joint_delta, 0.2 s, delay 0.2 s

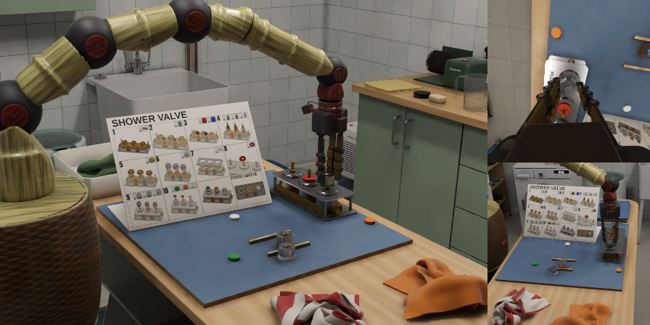R joints 2 53 16 48 0 63 70, 829 -28 124, 1 -1 -100, -95 -31 0, 38. Torso joints 329. Base. Camera -146 -1507 755, 42 85 -32, 90 -44 1

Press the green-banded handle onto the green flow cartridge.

R500514500492501497500490 B500500500
